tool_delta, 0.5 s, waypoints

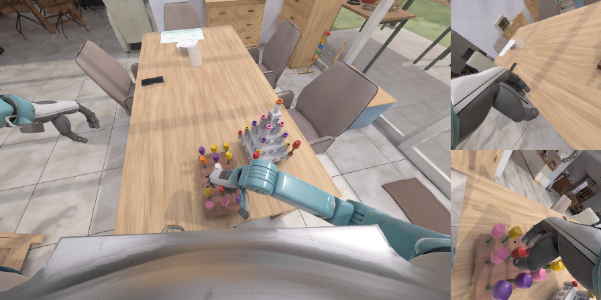R -14 531 178, 0 100 0, -87 0 49, 39, tips 16 20 124, 21 74 125, 5 74 125. L -414 352 292, 0 100 0, -7 0 -100, 41, tips 15 -19 124, 21 -75 126, 4 -75 125. Base. Head -2 57. Camera 671, 0 84 54, 100 0 0

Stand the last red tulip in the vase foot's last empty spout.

R500500524500500500501t500500500i500500500m500500500 L500500500500500500501t500500500i500499500m500499500 B500500500
